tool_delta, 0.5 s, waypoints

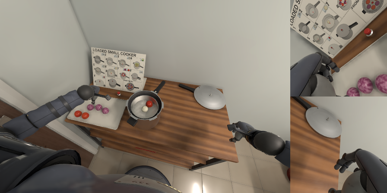R 451 595 203, 0 100 -1, 51 1 86, 42, tips 14 18 124, 24 75 126, 7 76 125, -10 40 66, -21 39 59. L -326 607 448, -34 94 1, -4 0 -100, 38, tips 15 -10 124, 15 -83 126, 7 -43 74, -10 -40 66, -21 -40 59. Base. Camera 727, 0 80 61, 100 0 0

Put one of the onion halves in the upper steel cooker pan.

R500500500500500500499t500500500i500500500m500499500r500500500l500500500 L511500561498499493499i500500500m500500500r500500500l500500500 B500500500
